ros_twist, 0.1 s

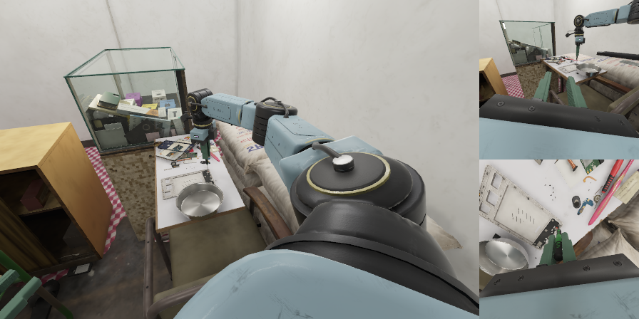R 462 -618 803, 0 0 -100, 15 -99 0, 12. L 458 -69 873, 27 -96 0, -93 -26 -26, 30. Camera 59 -79 1235, 36 -74 -57, -90 -44 0

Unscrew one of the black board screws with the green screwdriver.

right_twist: {linear: {x: 0.000, y: 0.000, z: 0.000}, angular: {x: -0.02, y: 0.00, z: 1.76}}
right_gripper: {position: 0.000}
left_twist: {linear: {x: 0.000, y: 0.000, z: 0.000}, angular: {x: 0.00, y: 0.00, z: 0.00}}
left_gripper: {position: 0.030}
